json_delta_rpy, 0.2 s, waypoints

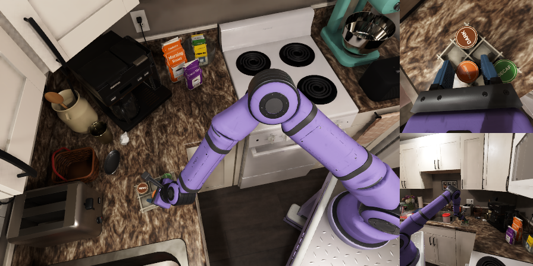R 875 248 57, 66 19 -73, 28 -96 1, 56. Camera 523 328 950, 35 -37 -86, -82 -57 -8

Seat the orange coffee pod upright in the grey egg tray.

{"arm": {"position": {"x": -3.5, "y": -1.8, "z": 27.7}, "rotation": {"roll": 0.0, "pitch": -0.1, "yaw": 0.0}}}
